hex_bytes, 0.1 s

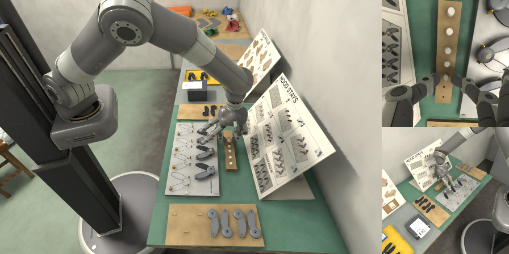R 130 632 594, -2 100 0, -100 -2 5, 19, tips 0 -22 176, 30 115 165, 0 20 178, -30 125 157. Base. Camera 1485, -4 68 73, 100 6 0

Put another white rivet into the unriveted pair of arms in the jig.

7FC80581D800800800DEF800800800800800800800800800800800800800800800
